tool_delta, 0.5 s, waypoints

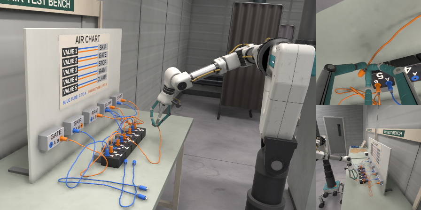R 28 524 1527, -24 95 19, -88 -12 -47, 2, tips 0 -11 199, 1 2 199, -8 5 198. Base. Camera 607, 2 26 97, 100 -7 0

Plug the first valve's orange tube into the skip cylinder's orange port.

R482558332497499487498t500507498i491494496m507496498 B500500500
